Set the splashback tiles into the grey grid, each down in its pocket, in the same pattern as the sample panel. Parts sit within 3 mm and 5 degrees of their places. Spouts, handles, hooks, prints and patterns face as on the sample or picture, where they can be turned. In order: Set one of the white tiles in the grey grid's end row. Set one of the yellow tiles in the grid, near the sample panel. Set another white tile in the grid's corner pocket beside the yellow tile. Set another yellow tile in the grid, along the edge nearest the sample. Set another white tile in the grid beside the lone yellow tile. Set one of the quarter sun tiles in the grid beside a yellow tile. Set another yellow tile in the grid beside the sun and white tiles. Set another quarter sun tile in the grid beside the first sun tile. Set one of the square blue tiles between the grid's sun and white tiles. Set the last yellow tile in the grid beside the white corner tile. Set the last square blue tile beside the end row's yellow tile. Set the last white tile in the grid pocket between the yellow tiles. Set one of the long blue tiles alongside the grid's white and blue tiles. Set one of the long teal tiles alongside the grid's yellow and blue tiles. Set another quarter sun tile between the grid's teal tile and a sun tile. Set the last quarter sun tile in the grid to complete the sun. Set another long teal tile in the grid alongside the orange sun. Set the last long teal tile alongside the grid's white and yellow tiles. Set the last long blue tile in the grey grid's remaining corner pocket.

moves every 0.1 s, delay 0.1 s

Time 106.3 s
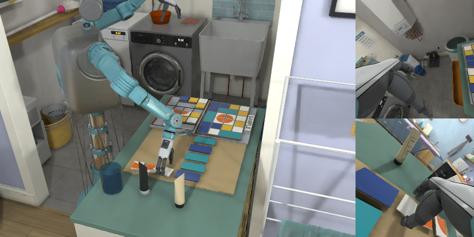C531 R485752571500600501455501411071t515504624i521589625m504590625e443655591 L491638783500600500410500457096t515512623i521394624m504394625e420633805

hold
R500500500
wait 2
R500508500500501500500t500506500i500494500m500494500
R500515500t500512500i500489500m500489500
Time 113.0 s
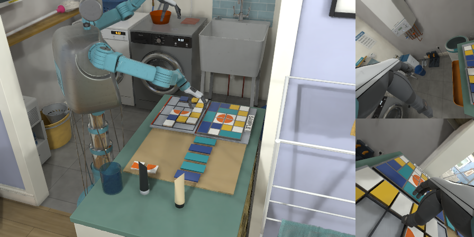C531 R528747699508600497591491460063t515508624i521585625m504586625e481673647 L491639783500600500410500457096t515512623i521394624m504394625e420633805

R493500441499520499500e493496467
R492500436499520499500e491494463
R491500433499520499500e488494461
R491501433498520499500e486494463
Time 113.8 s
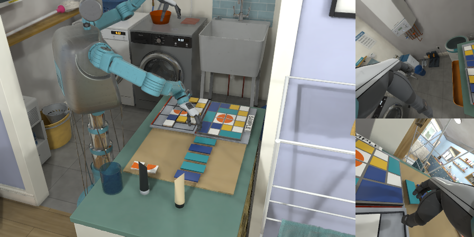C531 R521747647508599489554487417063t515508624i521585625m504586625e471669619 L491639783500600500410500457096t515512623i521394624m504394625e420633805

R492500433499520500500
R492500433498520500500
R492500433498520499500
R492500434498520499500
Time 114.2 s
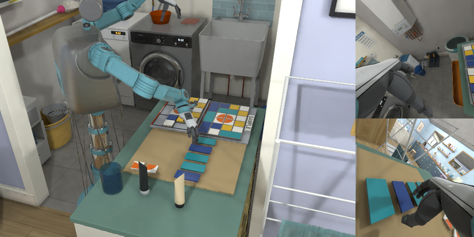C531 R517747619505599485528485405063t515508624i521585625m504586625e463665608 L491638783500600500410500457096t515512623i521394624m504394625e420633805

R492500433498520500500
R493500433498519500500
R492500433498519500500
R492500434498520500500
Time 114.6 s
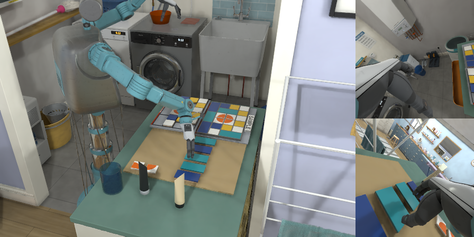C531 R513747590500598482501482402063t515508624i521585625m504586625e457663602 L491638783500600500410500457096t515512623i521394624m504394625e420633805

R493500440498519500500
R494500448499518500500
R496499462499514500500
R497500475499510500500
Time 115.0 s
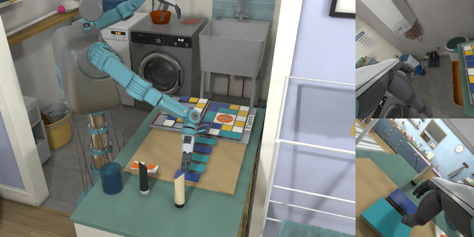C531 R509747567495598482474481405063t515508624i521585625m504586625e457664601 L491638783500600500410500457096t515512623i521394624m504394625e420633805

R499503488499505500500
R500506496
R500506500e506500505
R500504500e503500503
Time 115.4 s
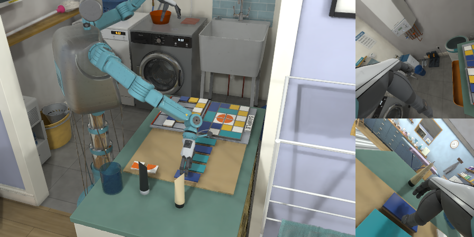C531 R509748562494598481468480407063t515508624i521585625m504586625e459667604 L491639783500600500410500457096t515512623i521394624m504394625e420633805

Re501501501
hold
hold
R499505501
R499510501
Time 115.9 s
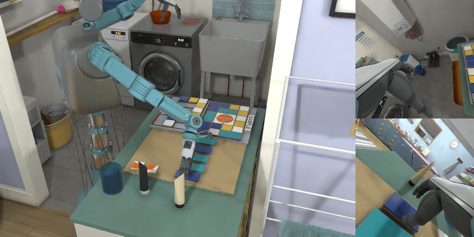C531 R508749562494598481468480407063t515508624i521585625m504586625e459667604 L491639783500600500410500457096t515512623i521394624m504394625e420633805

R500510500
R500506499
R499502497
R498500495
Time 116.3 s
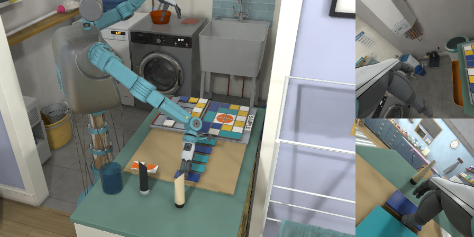C531 R508752562494598481468480407063t515508624i521585625m504586625e460669606 L491639783500600500410500457096t515512623i521394624m504394625e420633805

R498500493
R498500493
R498500494
R498500495
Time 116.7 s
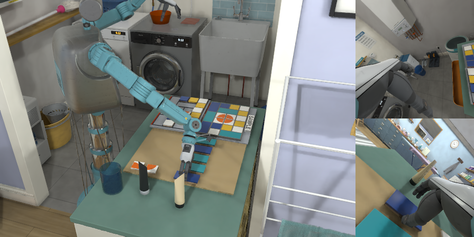C531 R507753560494598481468480407063t515507624i521585625m504586625e460669606 L491639783500600500410500457096t515512623i521394624m504394625e420633805

R499499497
R500497498
R500494500
R500491500
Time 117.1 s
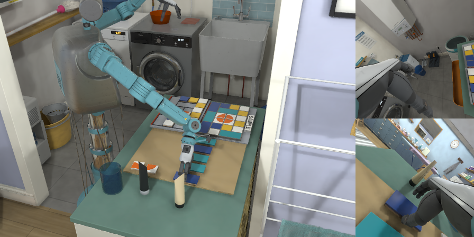C531 R507752558494598481468480407063t515507624i521585625m504586625e459669605 L491639783500600500410500457096t515512623i521394624m504394625e420633805

R500491500
R500494500
R500497500
hold
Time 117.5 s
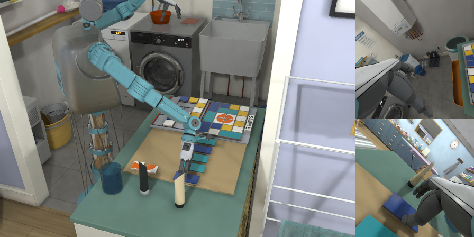C531 R507749558494598481468480407063t515507624i521585625m504586625e458667603 L491638783500600500410500457096t515512623i521394624m504394625e420633805

hold
hold
R500501500503500499500t500496500i500504500m500504500
R500502501506500498500
R501504501509501497500
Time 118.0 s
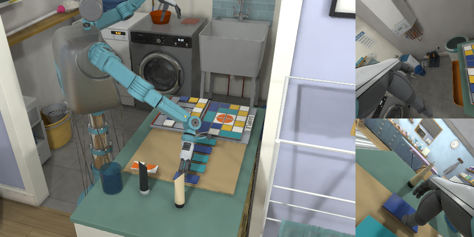C531 R507749558494598481468480407063t515507624i521585625m504586625e458666603 L491639783500600500410500457096t515512623i521394624m504394625e420633805

R502505502511500496500
R501504501510500497500i500501500
R500502500508500498500
R500502500
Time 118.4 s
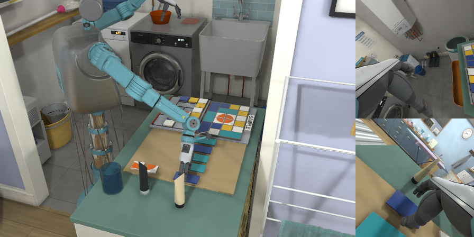C531 R508751559499600496467496406071t515504624i521589625m504589625e456665601 L491639783500600500410500457096t515512623i521394624m504394625e420633805

R500503500502500499500
hold
R500502500
hold
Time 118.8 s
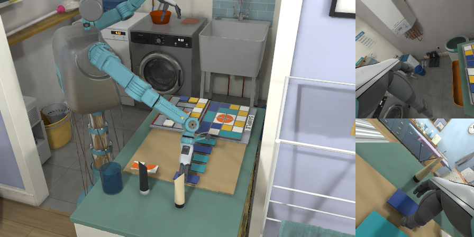C531 R508752560500600500467500405071t515504624i521590625m504589625e456665601 L491639783500600500410500457096t515512623i521394624m504394625e420633805

hold
hold
R500508500t500507500i500493500m500494500
R500515500t500512500i500488500m500489500
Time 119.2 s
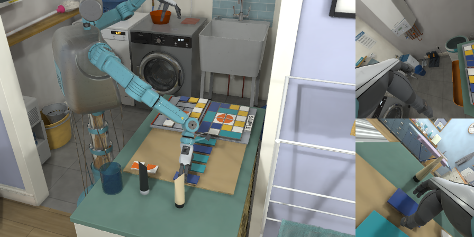C531 R508752560501600500467500406071t515504624i521590625m504589625e456665601 L491639783500600500410500457096t515512623i521394624m504394625e420633805

R500513501t500513500i500487500m500488500
Rt500506500i500497500m500493500
Ri500499500m500501500
R500499500t500509499i500496499m500500499
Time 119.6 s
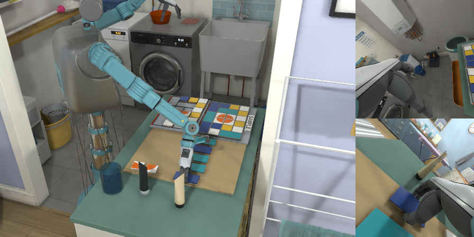C531 R508756560500600500467500406051t515513624i521579625m504579626e457668603 L491639783500600500410500457096t515512623i521394624m504394625e420633805

R500493500t501515498i500491499m500498499
R500486501m500496499
R498480509499496500500t501515498i499488499m500493499
R494479519499490501500
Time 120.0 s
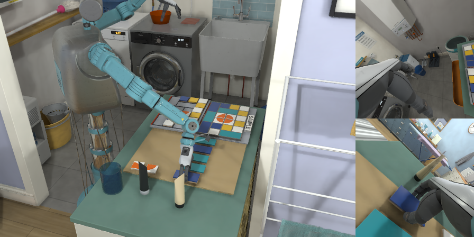C531 R508753560500600500468500405049t515516624i522579625m504580625e456666602 L491639783500600500410500457096t515512623i521394624m504394625e420633805

R490481534498484501500t501515498
R487485546498480501500t501516498
R484492557498478501500
R482498563498478501500
